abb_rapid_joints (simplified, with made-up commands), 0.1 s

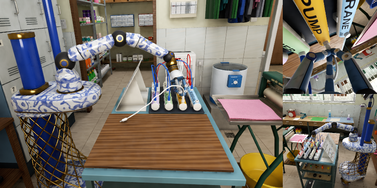R joints -18 65 -7 55 -38 58 79, 732 18 913, 29 -56 -78, 62 -50 60, 0, tips 0 -5 145, 7 4 149, -8 4 148. Torso joints 564. Base. Camera 592 -1059 1345, -9 92 -37, 100 8 -4
MoveAbsJ [-18.0,65.0,-7.2,54.6,-38.3,57.8,79.5], v10, fine, tool0;
g_MoveTo 0.0;
Set_thumb [0.0,-4.9,145.5];
Set_index [7.3,4.3,149.1];
Set_middle [-8.4,3.9,148.0];
Set_torso [564.0];
Set_base [0.0,0.0,0.0];

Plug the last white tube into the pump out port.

MoveAbsJ [-17.9,65.2,-7.1,54.6,-38.1,57.6,79.4], v20, fine, tool0;
Set_thumb [0.0,-4.9,144.5];
Set_index [-2.7,-1.7,143.1];
Set_middle [0.6,-0.1,143.0];
Set_base [0.0,-0.1,0.0];
